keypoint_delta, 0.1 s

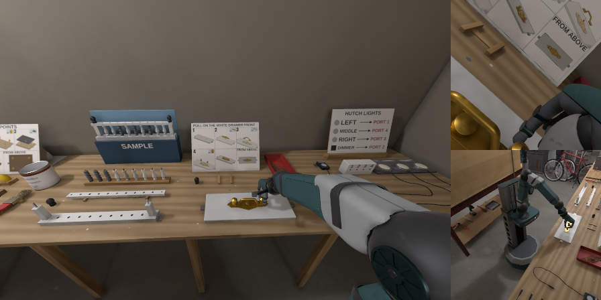R 168 547 476, 0 100 0, -2 0 100, 10, tips 9 28 125, 20 61 126, 7 44 70. Base. Head 12 31. Camera 1451, 0 52 86, 100 0 0

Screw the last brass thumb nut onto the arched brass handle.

R500500500500500509500500490t510513496i498490496m500500499 B500500500 E500501
